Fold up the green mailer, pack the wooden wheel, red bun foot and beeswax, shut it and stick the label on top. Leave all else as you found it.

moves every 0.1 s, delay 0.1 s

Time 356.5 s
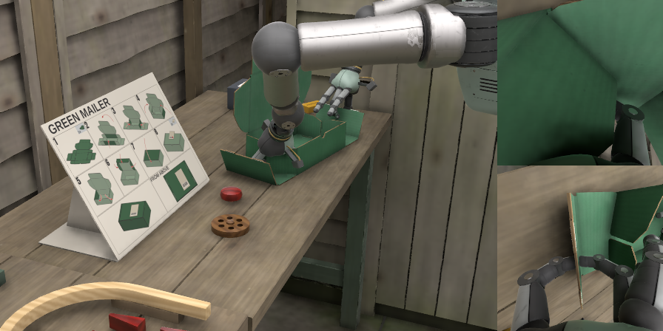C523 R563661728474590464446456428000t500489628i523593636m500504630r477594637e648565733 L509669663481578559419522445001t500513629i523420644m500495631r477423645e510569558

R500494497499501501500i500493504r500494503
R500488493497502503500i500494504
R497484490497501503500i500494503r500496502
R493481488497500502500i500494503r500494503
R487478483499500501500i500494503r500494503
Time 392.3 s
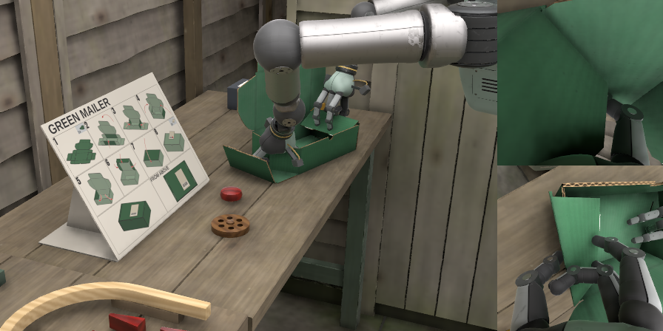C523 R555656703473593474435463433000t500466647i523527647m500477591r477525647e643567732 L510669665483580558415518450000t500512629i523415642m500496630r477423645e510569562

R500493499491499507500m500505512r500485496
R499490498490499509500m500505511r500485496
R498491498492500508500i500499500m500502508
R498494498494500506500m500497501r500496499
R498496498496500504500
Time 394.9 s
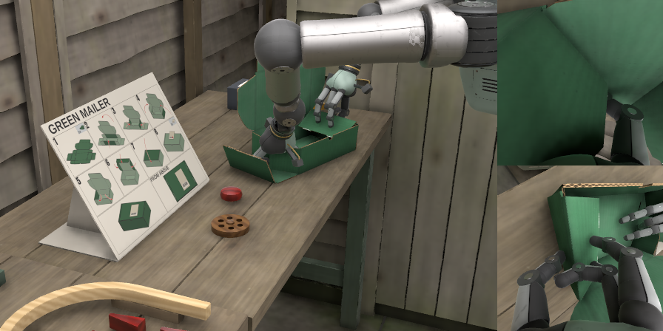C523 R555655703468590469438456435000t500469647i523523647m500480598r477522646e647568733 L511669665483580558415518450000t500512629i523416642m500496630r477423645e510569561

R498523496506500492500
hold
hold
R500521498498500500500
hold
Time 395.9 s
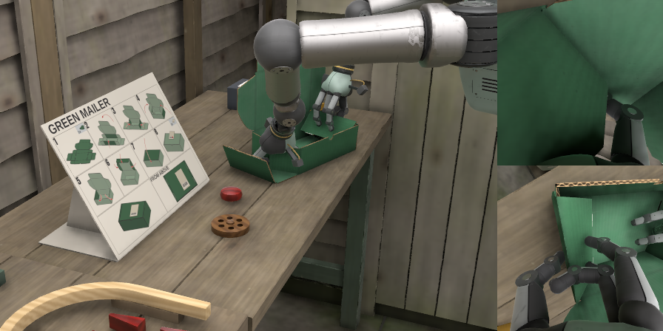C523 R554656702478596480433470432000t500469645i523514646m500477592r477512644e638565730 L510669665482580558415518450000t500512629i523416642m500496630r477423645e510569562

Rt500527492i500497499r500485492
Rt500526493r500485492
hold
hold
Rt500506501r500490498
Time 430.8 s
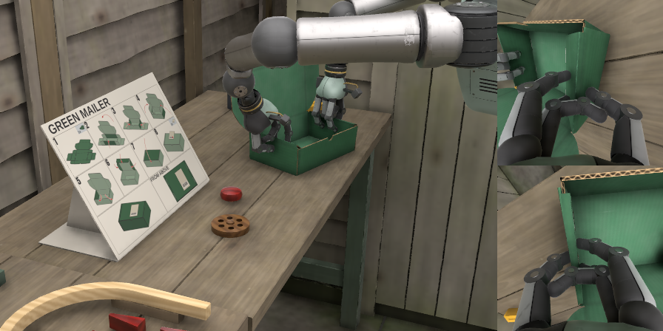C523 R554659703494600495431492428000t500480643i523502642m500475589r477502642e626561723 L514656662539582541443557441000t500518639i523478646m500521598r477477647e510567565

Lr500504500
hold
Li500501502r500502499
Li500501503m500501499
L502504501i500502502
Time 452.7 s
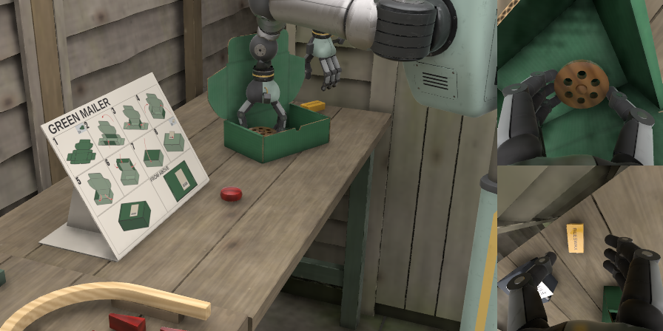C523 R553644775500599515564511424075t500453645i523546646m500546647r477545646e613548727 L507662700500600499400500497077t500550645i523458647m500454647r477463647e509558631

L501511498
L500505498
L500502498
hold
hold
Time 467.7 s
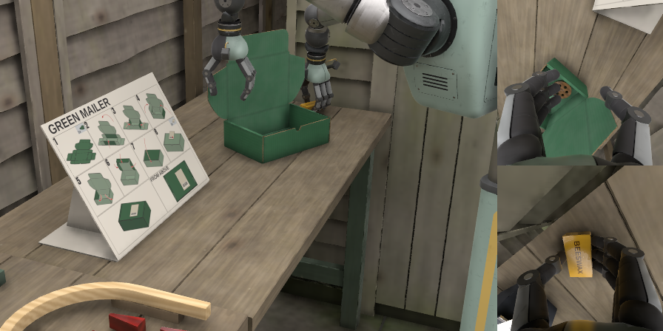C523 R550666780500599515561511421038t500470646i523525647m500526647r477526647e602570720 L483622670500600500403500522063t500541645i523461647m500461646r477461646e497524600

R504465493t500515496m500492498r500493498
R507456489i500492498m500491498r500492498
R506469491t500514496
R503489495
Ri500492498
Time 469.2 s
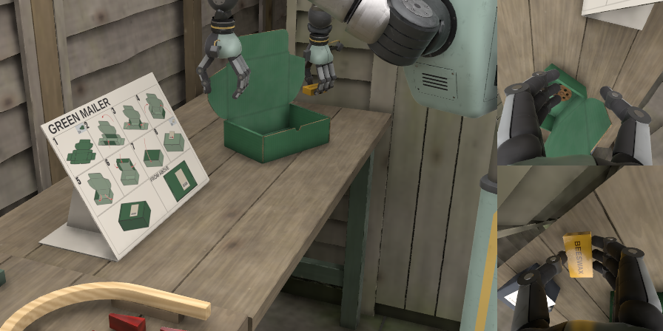C523 R551650776501599515560511421035t500472645i523524647m500525647r477526647e610557726 L480621669500600500404500528063t500541645i523461647m500461646r477461646e496524598

R519475457e535476513
R521486454e528480508
R521493452e523483505
R518496451e518488503
R508496451499499500500e506488499
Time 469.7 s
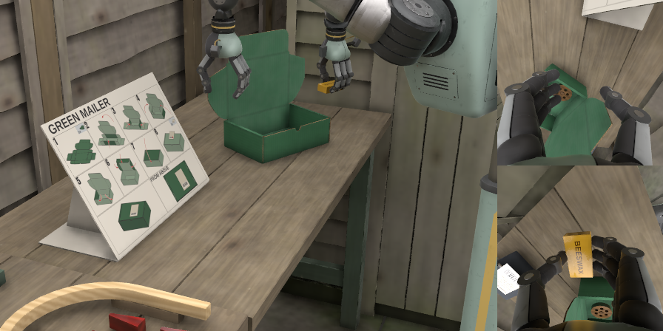C523 R562642752500599515560512421035t500472645i523524647m500525647r477526647e629545732 L481621669500600500404500528063t500541645i523461647m500461646r477461646e496524598

R496496452e491489495
R479497458500498500500e472495490
R465498463500497499500
R459498466499497499500
R459498467499497500500e457497478
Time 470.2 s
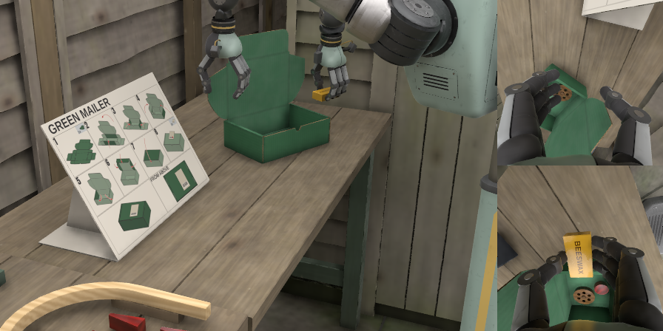C523 R552640729500599515563512423035t500472645i523524647m500525647r477526647e622540729 L481621669500600500404500528063t500541645i523461647m500461646r477461646e497524599

R460498468500497501500e456493473
R462501470500497501500e459499473
R469516475
R479532482500499500500
R490543492500499500500
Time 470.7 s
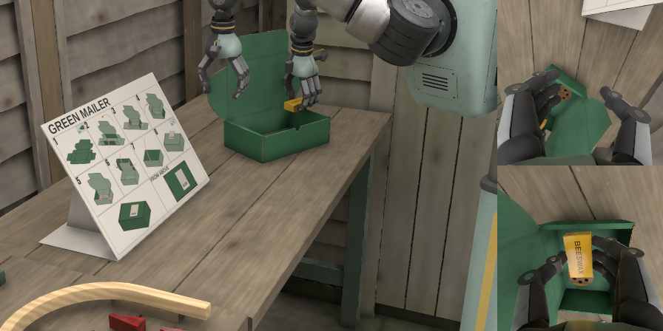C523 R532645714500599515567511426035t500472645i523524647m500525647r477526647e600541716 L481621669500600500404500528063t500541645i523461647m500461646r477461646e496524599

R498547498e489538498
R502536500e495528500
R502520500e497516499
R502510500e498510499
R502505500
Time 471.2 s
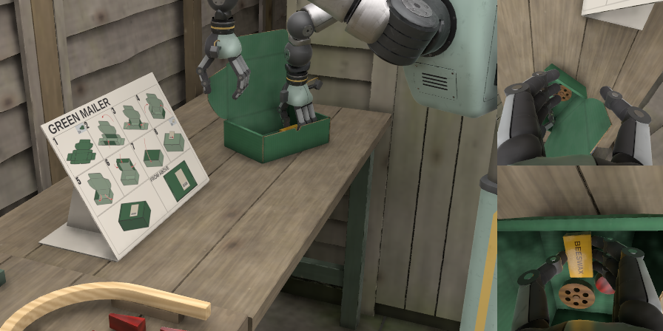C523 R530664713500599514567511427035t500472645i523524647m500525647r477526647e594555714 L481621669500600500404500528063t500541645i523461647m500461646r477461646e496524599

hold
R501500500
hold
hold
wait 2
R501499500
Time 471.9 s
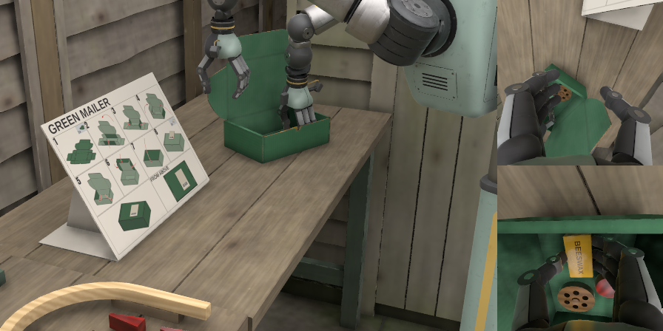C523 R530665713499599515567511427035t500472645i523524647m500525647r477526647e594556714 L480621669500600500404500528063t500541645i523461647m500461646r477461646e496524598

R501499501
hold
hold
hold
Rt500507498i500496499m500496499r500496499 L503496502502504499500t500496500i500504500m500503500r500503500e498505501
Rt500501500i500499500m500499500r500499500 L504492505503509498500t500493500i500507500m500507500r500507500e496507498
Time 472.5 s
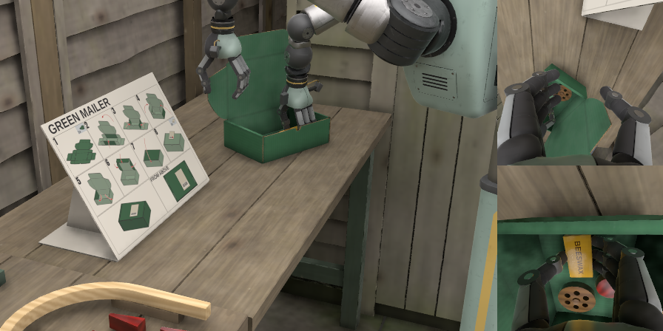C523 R530665713499599515567511427035t500472645i523524647m500525647r477526647e594556714 L481621669500600500404500529063t500541645i523461647m500461646r477462646e496524598

Rt500499500i500501500m500501500r500501500 L504491506504511498500t500490500i500510500m500510500r500510500
R501497500i500501500r500501500 L504491506504511498500t500489500i500511500m500512500r500512500
R501487500t500499500i500501500m500501500r500501500 L503491506504510498500i500507500m500507500r500506500
R501474500i500501500m500501500r500501500 L502491508504510498500t500496499i500503499m500502499
R501459500t500495500i500505500m500505500r500505500 L502491508504510498500t500499500i500502500m500501500r500501500
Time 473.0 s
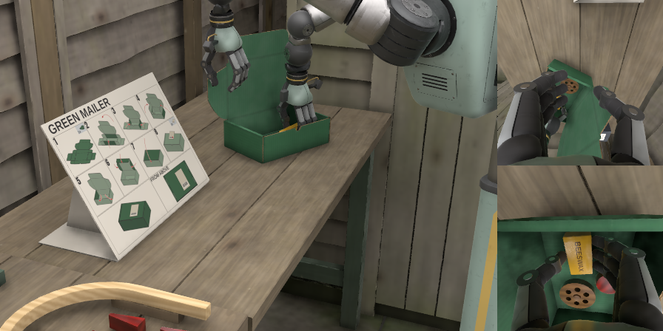C523 R530662713499599515567511427039t500470645i523526647m500527647r477527647e595555714 L482617673505600507412501547039t500530645i523473647m500473647r477473647e495524596

R503450500t500496500i500506500m500506500 L502492508504510497500t500497500i500504500m500504500r500504500
R509447505497500501500 L500492510504510497500t500498500i500501500m500501500r500501500
R515449512495500502500e528471514 L498493512504510498500t500493498i500503499m500503499r500503499
R521453519492501504500e536474518 L496494514504509498500t500498500i500502500m500502500r500502500
R526456522490501504500 L494494515503508497500i500501500m500501500r500501500
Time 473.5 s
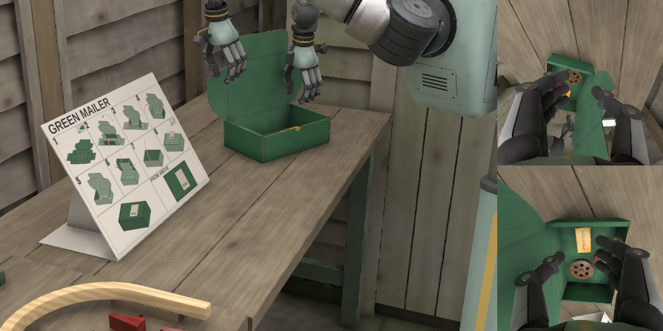C523 R534635716497599510567510426048t500466645i523532647m500532647r477532647e604540719 L481613679512598513423501563032t500525644i523476646m500475646r477476646e496524597

R527458525489500505500 L493494515503508497500t500495500i500503500m500503500r500503500e504510521
R525461528489500505500 L492495515503507498500t500499500i500501500m500501500r500501500e504512521
R515463532489501506500 L491497514502506498500t500497500i500502500m500502500r500502500
R501468536489501506500 L490497514502506498500t500501501i500499501m500500501r500499501
R485478539490501506500 L490498514502506497500i500499500r500499500
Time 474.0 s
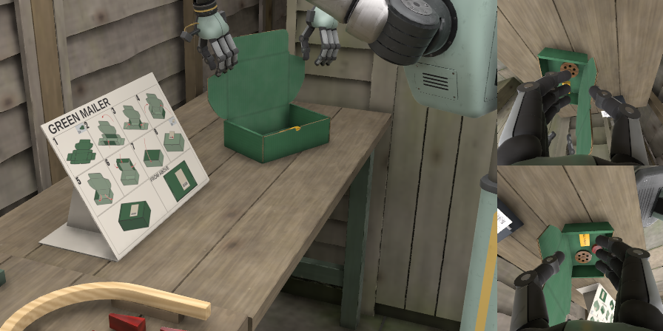C523 R544613732486598489565501424048t500466645i523532647m500533647r477532647e627532728 L476611688519597515432501573028t500523644i523478646m500478646r477478646e498527606

R473489535493501505500 L490497513502505498500r500499500
R479495521497501503500 L494498507t500501500
R493498505 L499499501
L502498497
R503498498
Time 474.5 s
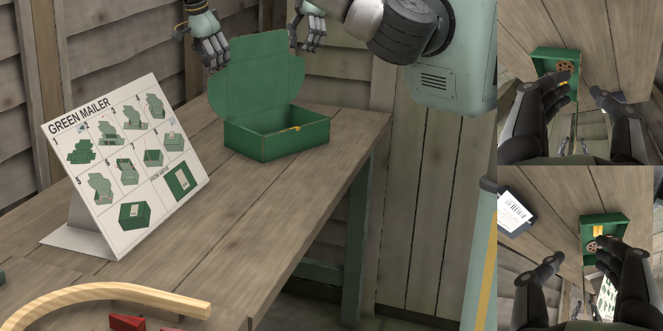C523 R536609744480596481564498424048t500466645i523532647m500533647r477532647e619533725 L472610693522596516437502577029t500524645i523477646m500477647r477477646e503530616

L502499498500500500500
hold
hold
hold
hold
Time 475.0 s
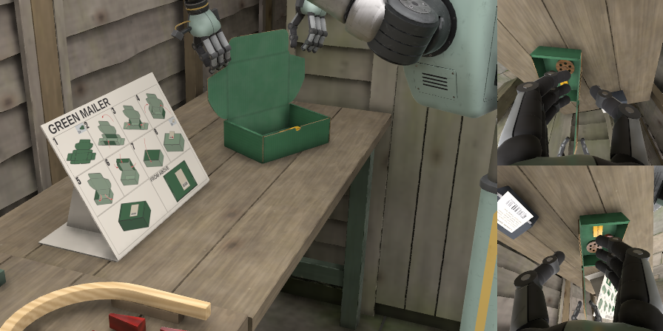C523 R536609745480596481564498423048t500466645i523532647m500533647r477532647e620533725 L473610693522596516437502577030t500525645i523477646m500477647r477477646e503530616

R502499497
hold
L501499498
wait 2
R501499498
R499507496t500504500i500496500m500495500r500496500 L503508500t500497500i500503500m500504500r500503500
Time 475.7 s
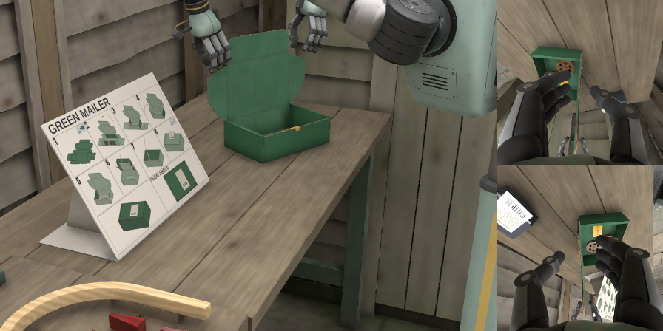C523 R536609744480596481564498423048t500466645i523532647m500533647r477532647e620533725 L473610692522596516437502577030t500525645i523477646m500477647r477477646e503530616

R496522493t500506500i500494500m500494500r500495500 L506522502t500495500i500505500m500506500r500505500
R495528493500501500500m500494500r500495500 L506528503m500506500
R497521495t500506500i500494500m500494500r500495500 L504522503t500495500i500505500m500506500r500505500
R499510497t500506500i500494500m500494500r500495500 L504511501t500495500i500505500m500506500r500505500
R501503497t500506500i500494500m500494500r500495500 Lt500495500i500505500m500506500r500505500
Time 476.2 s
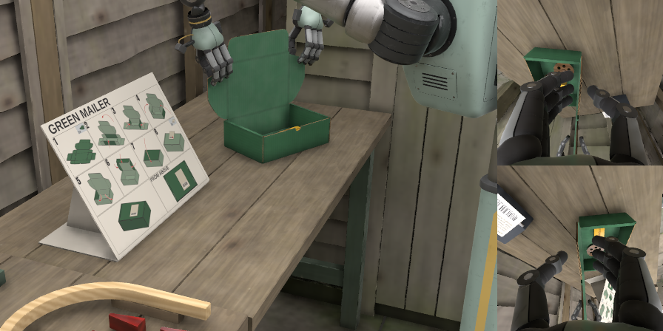C523 R534619742480596481564498423037t500471645i523526647m500526647r477527647e619538727 L474620694522596516437502577019t500520645i523482646m500483647r477482646e501535616

Rt500506500i500494500m500494500r500495500 Lt500495500i500505500m500506499r500505500
Rt500506500i500494500m500493500r500495500 Lt500495500i500505500m500506499r500505500
Rt500506500i500494500m500493500r500495500 Lt500495500i500505500m500506500r500505500
Rt500506500i500494500m500493500r500495500 Lt500495500i500505500m500505500r500505500
Rt500506500i500494500m500493500r500495500 L501500499t500495500i500505500m500504500r500505500
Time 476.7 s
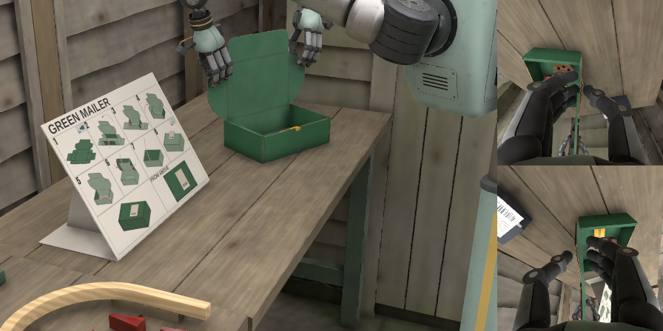C523 R534620741480596481564498423019t500480645i523517647m500517647r477520647e619539727 L475621694522596516437502577004t500513645i523489647m500492647r477489647e501536616

Rt500506500i500494500m500493500r500494500 Lt500497500i500505500m500501500r500505500
Rt500506500i500494500m500493500r500494500 Lt500497499i500501500m500503499r500501500
Rt500506499i500494499m500493499r500494499 Lt500489495i500504498m500507497r500504498
Rt500506499i500494499r500494499 Lt500482490i500508495m500511494r500508495
Rt500501500r500495500 Lt500480489i500509495m500512494r500510495
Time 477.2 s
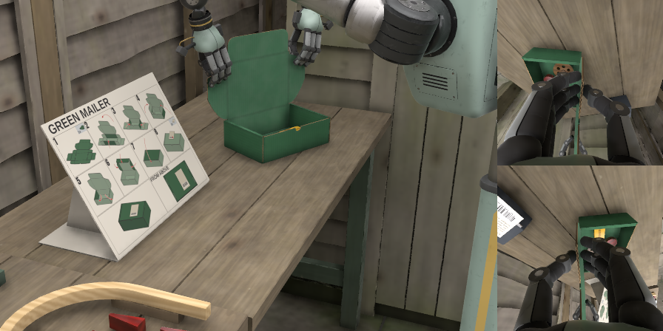C523 R534620741480596481564498423002t500487645i523509647m500507647r477512647e619539727 L475621694522596516437502577000t500510645i523493647m500493647r477493647e501536616

Ri500497500m500499499r500496500 Li500510495m500513494r500510495
Ri500500499r500496501 Li500509496
R502499498500506500500t500506497i500498499m500496498r500499499 L502499497500494500500
R503499495501517499500t500514493i500494497m500492497r500496497 L504499495499483501500
R505499492501527498500t500521489i500490496m500489495r500492495 L507499493499473502500
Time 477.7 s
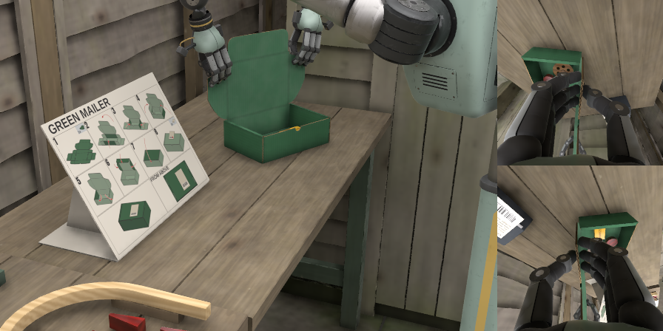C523 R534620742479596482561498421001t500488645i523506646m500506647r477507647e620539728 L475621694522596517434502575000t500509644i523494646m500494646r477494646e500536615

R505498490501533498500t500521489i500490496m500488495r500490495 L509499493498467502500
R504498489501536498500i500492496r500489495e506503503 L509499493498464501500
R503499489501535497500r500488495e500501500 L510499494498465501500
R502498489500533497500e494497497 L511499496497467501500i500506497r500512495
R501498489500534497500i500494497e489490493 L511499497496466501500
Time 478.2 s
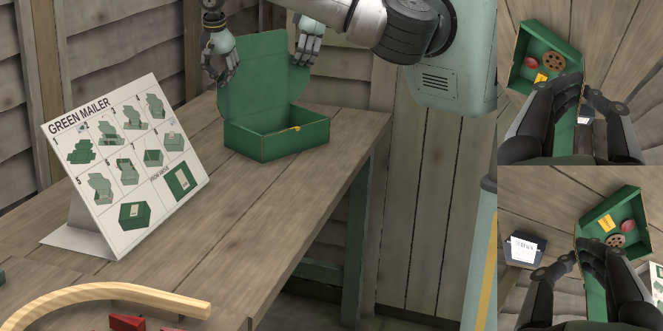C523 R536620737477597497506499400000t500490644i523503645m500505647r477508646e626541730 L479621691507597522403501525000t500509644i523495645m500494646r477492646e493537603

R499499489500535497500e484487490 L512499498496465501500
R498499488499535497500e480485487 L512499499497465500500e507496513
R497499488499534497500e477486485 L512500501497466500500e511491517
R496499489499533497500e475488483 L511500502497467500500e514490521
R496499491498531497500e475490483 L509500503497469499500e514496521
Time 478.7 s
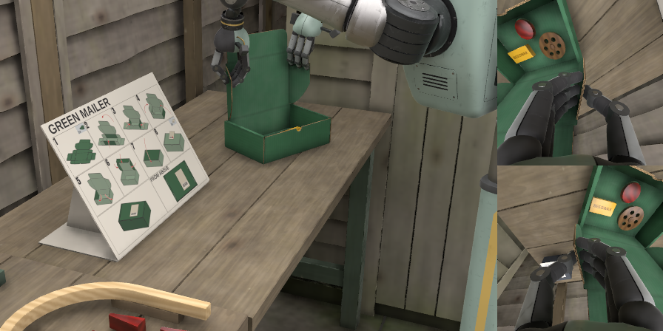C523 R534620731484598509446499416000t500490644i523503645m500505647r477508646e619534725 L485620692494598517407501463000t500509644i523495645m500494646r477492646e495535606

R495499493498529498500e476493484 L508500503497471499500e511505521
R497500493500523499500e484497489 L508501501499477500500
R502502492502514502500 L508502497502486502500
R507504490506506505500 L509505490506494505500
R512507487510501508500 L511508485510499508500
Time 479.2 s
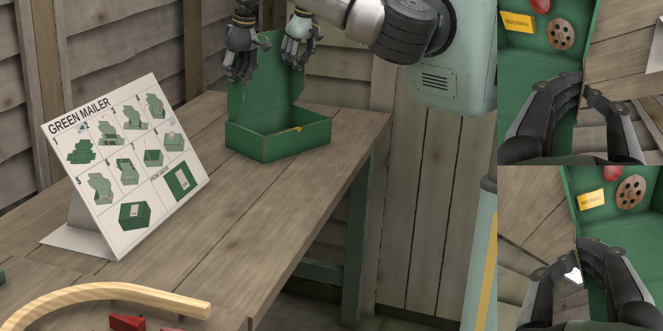C523 R532620727490598515415500448000t500490644i523503645m500505647r477508646e611530720 L489621693487598512433500426000t500509644i523495645m500494646r477492646e498535612

R515510483513498510500 L513511481512502510500
R517514482515497512500 L515515479514503512500
R517518482517497513500 L515520480516504514500
R516521482518496513500 L514523481516505515500
R513523484517496512500e480509493 L513525483515504514500
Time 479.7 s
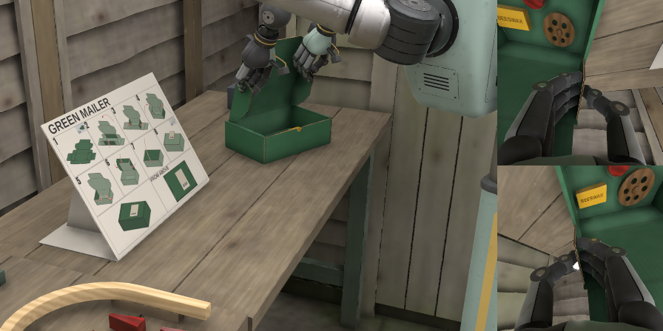C523 R540625719470587539417496445000t500490644i523503645m500505647r477508646e618530724 L496625684467587537430504429000t500509644i523495645m500494646r477493646e489539595

R511524487516497511500 L511526485514503513500
R509521489514497509500e463513481 L508524489512503512500
R508519490513497508500e458510474 L507521491510503510500
R505513492509498506500e465506475 L506515493506502507500
Rt500519490i500491495r500491496e484502487
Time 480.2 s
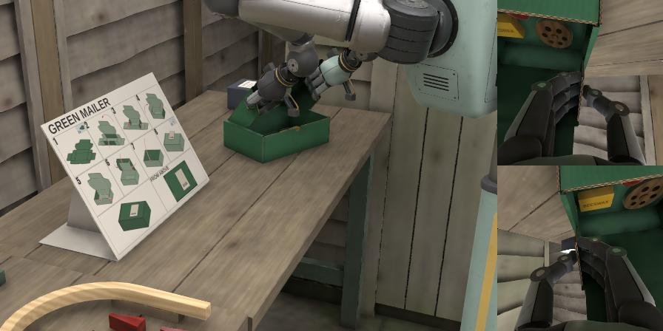C523 R545635713451564559421497439000t500490644i523504646m500505647r477506645e601535715 L501636678451564559424503435000t500509644i523494646m500494646r477493645e486550592

L502504499500500500500
hold
hold
L501502499
hold
R500499500
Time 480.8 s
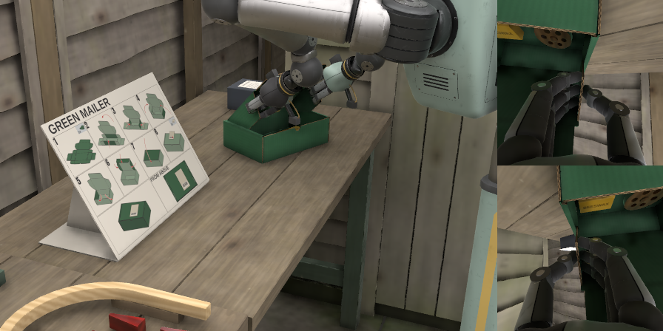C523 R545637712450561561422497438000t500490644i523505646m500505647r477506645e597536711 L501637677450561561424503435000t500509644i523494646m500494646r477493646e486552592

Ri500490495r500492497
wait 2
Lt500490495i500504498m500507497r500505498
Lt500500499i500501500m500501500r500501500
Lt500501500i500499500m500499500r500499500
hold
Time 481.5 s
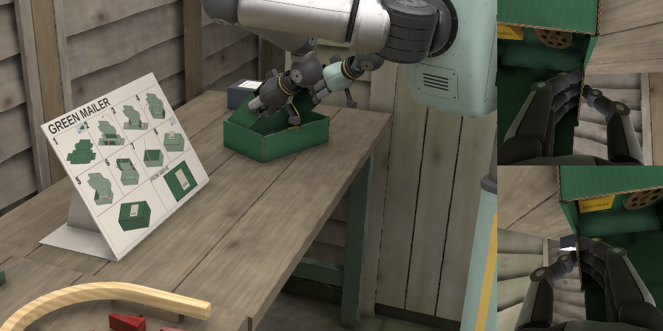C523 R545637712450561561422497438000t500490644i523505646m500505647r477506645e597535711 L501637677450561561424503435000t500510644i523494646m500494646r477493646e486552591

Lt500500499i500498500m500499500r500499500
Rm500488494r500493498 Lt500501500i500498500m500499500
Lt500504500i500494500m500494500r500495500
Lt500510500i500490501m500490500r500491500
Lt500513500i500488501m500487500r500488500
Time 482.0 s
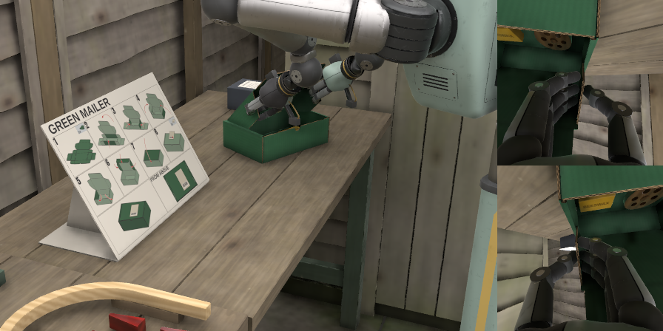C523 R545636712450561561422497438000t500490644i523505646m500505646r477506645e597535711 L501638677450562561424503435006t500513644i523490646m500490647r477489646e486552591

Lt500513501i500487501m500487500r500487501
Lt500511500i500488500m500488500r500488500
Lt500507500r500492500
Li500495500
hold
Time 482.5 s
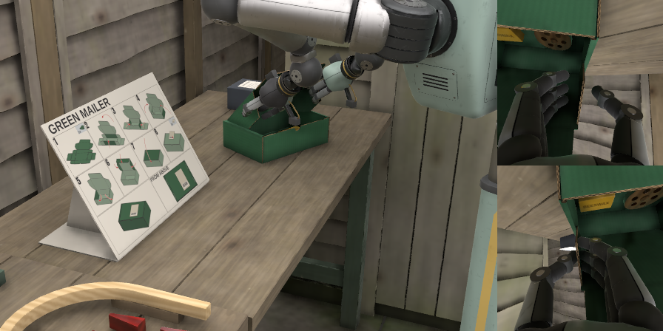C523 R545636712450561561422497438000t500490644i523505646m500505646r477506645e597535711 L501638677450562561424503435037t500528645i523474647m500473647r477473646e486552591

L503497497499501500500
L506494492496502500500
L510491486494502498500e502486502
L515490481491501495500
Ri500489494 L514492478488500491500
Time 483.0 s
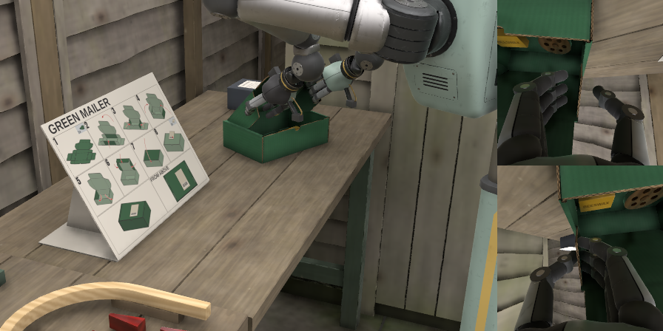C523 R545636712450561561422497438000t500490644i523505646m500505646r477506646e597535711 L504635672453567558422500437040t500529645i523472647m500472647r477472646e486548591

L510496477485499488500
L500493475482506490500
L488484475481518494500
L484477477483527498500
L487475482486531502500e501489459
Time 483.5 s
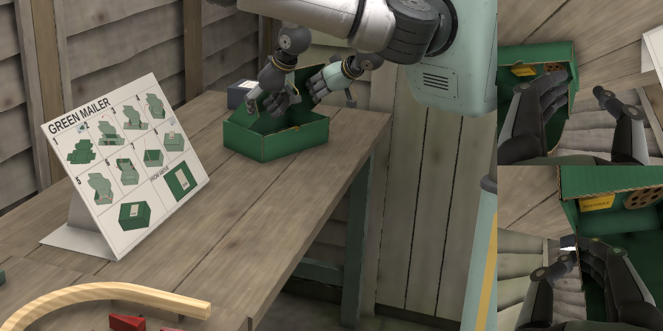C523 R545636712450561561422497438000t500490644i523504646m500505646r477506646e597535711 L504630659472588540412494452040t500530645i523472647m500472647r477472646e485541578

L494476488490532505500e504488472
L501477495493532507500
L506478499496533508500
L508478501498533509500
L509478502499533509500
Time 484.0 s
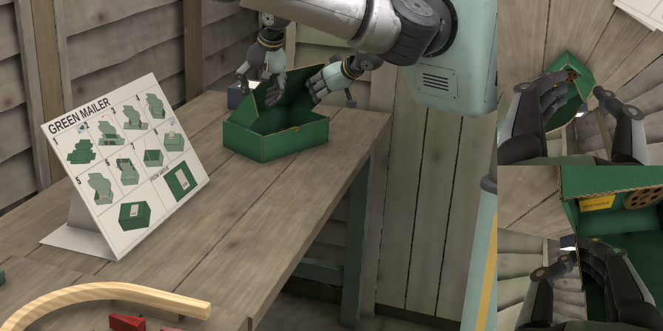C523 R545636712450561561422497438000t500490644i523504645m500505646r477506646e597535711 L503617655486591540403479513040t500530645i523472647m500472647r477472646e486536561

L509479502498533509500
L511478504499533509500e503493493
L513479507501533508500e504492495
L519482516504529505500
L527488527508520500500
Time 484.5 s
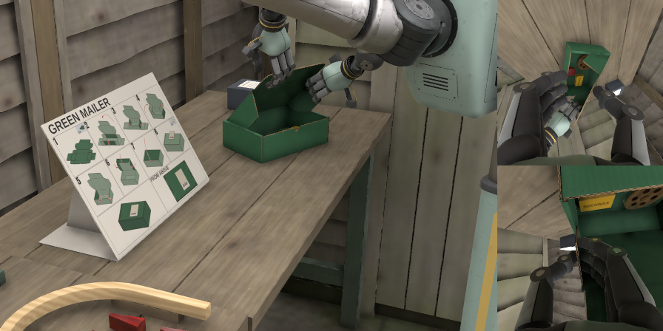C523 R545636712450561561422497438000t500490644i523504645m500505646r477506646e597535711 L509606658498589545433465565040t500530645i523472647m500472647r477472646e488533555

L532495535512513496500
L532501538514509494500
L526510540518508497500e492522513
L516522540523507502500e491533509
L507526532524506506500
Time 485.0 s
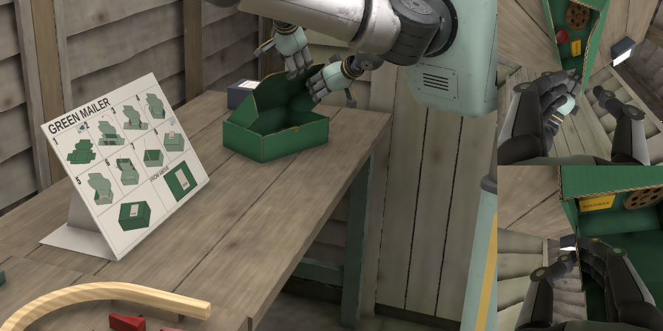C523 R545636712450561561422497438000t500490644i523504645m500505646r477506646e597535711 L524607678514574566447449568040t500530645i523472647m500472647r477472646e485538562

L501521520522504508500
L500512509516503506500
L500505502
hold
hold
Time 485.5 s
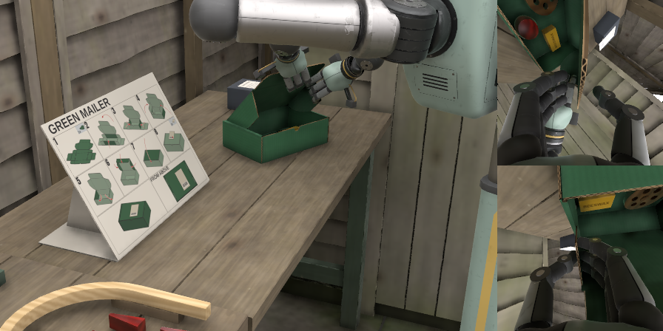C523 R545636712450561561422497438000t500490644i523504645m500505646r477506646e597535711 L525614686512555583456428554040t500530645i523472647m500472647r477472646e482554561

hold
hold
hold
L501500502
hold
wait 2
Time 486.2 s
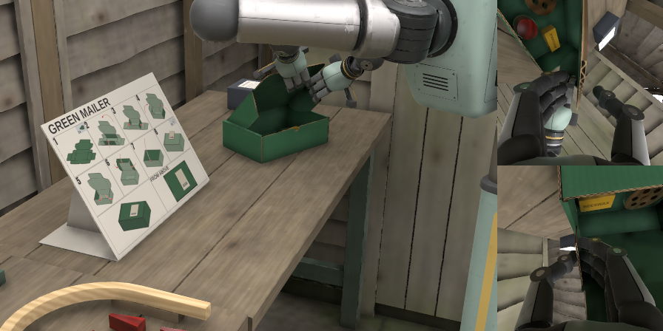C523 R545636712450561561422497438000t500490644i523504645m500505646r477506646e597535711 L525614687512555583456428554040t500530645i523472647m500472647r477472646e482554561

L500500498501500501500t500497500i500503500m500503500r500503500
L500501497t500495500i500505500m500505500r500504500
Li500505500m500505500r500504500
Lt500495500i500505500m500505500r500504500
Lt500496500i500505500m500505500r500504500
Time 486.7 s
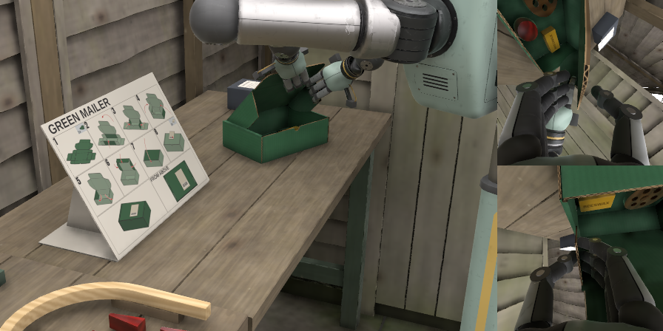C523 R545636712450561561422497438000t500490644i523504645m500505646r477506646e597535711 L524615686512554583456427553032t500526645i523476647m500476647r477475646e482555560

Lt500496500i500505500m500505500r500504500
Lt500496500i500505500m500505500r500504500
Lt500496500i500505500m500505500r500504500
Lt500496500i500505500m500505500r500504500
Lt500496500i500505500m500505500r500504500
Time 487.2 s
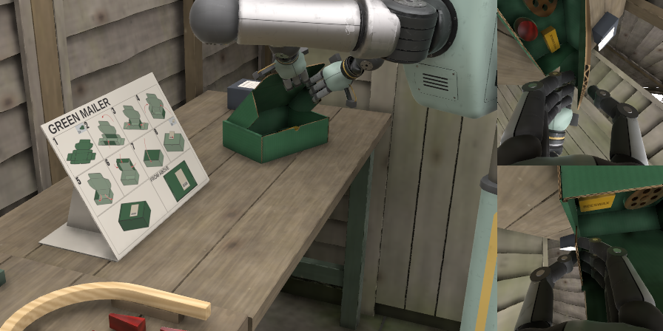C523 R545636712450561561422497438000t500490644i523504645m500505646r477506646e597535711 L524615686512554583457427553020t500521645i523483647m500483647r477481646e482555560

Lt500496500i500505500m500505500r500504500
Lt500496500i500505500m500505500r500504500
Lt500496500i500505500m500505500r500504500
Lt500496501i500505500m500506500r500504501
Lt500496501i500506500m500506500r500504501
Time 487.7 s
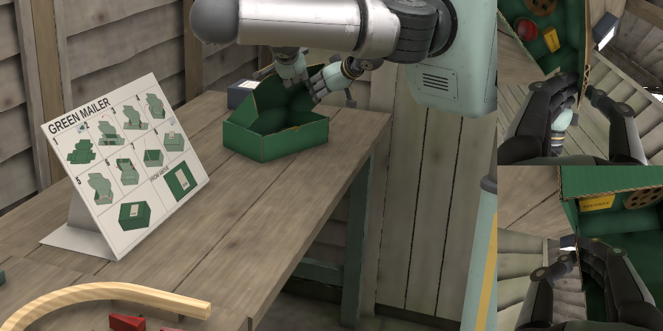C523 R545636712450561561422497438000t500490644i523504645m500505646r477506646e597535711 L524615686512554583457427553008t500515645i523490647m500490647r477486646e482555560

Lt500495500i500500499r500505500
Lt500494499i500499499m500501499r500506499
Rt500514494i500492496m500491496r500495498 Lt500498499i500502499m500502499r500501499
Rt500504499i500498499m500497499r500499500 Lt500490495i500508498m500508497r500505498
Rt500499500i500501500m500501500r500501500 Lt500481490i500514495m500514494r500509496
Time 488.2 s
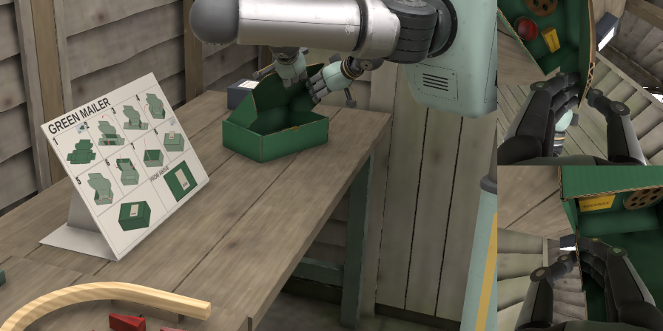C523 R545636712450561561422497438000t500490644i523504645m500505646r477507646e597535711 L524615686512554583456427553000t500511645i523491647m500493647r477493646e482555560

Lt500476486i500516493m500517492r500512494
Ri500501500m500501500r500501500 L501499500r500510495
Rt500499500i500501500m500501500 Lt500476486
Rt500497500i500504500m500503500r500503500
Rt500492499i500509500m500510499r500508500
